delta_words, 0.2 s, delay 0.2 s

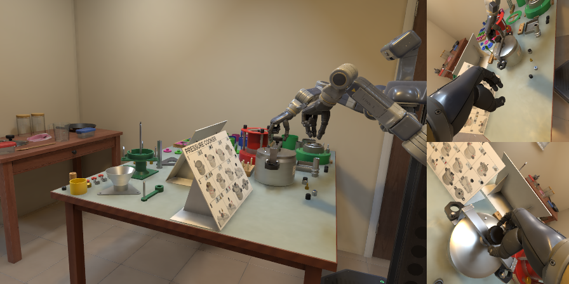R 329 274 1414, -1 100 0, -100 -1 -2, 36, tips 15 11 124, 15 82 125, 6 43 74, -10 41 65, -22 40 58. L 380 181 1039, -1 100 0, 32 0 -95, 21, tips 15 -29 124, 24 -65 125, 6 -65 126, -10 -40 66, -22 -39 60. Base. Camera 493, 1 21 98, 100 -4 0

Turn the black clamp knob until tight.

R left 1 up 1 ccw 38 open 1t500500500i500500500m500500500r500499501l501499502 L near 1 open 1t500500500i500500500m500500500r500500500l500500500
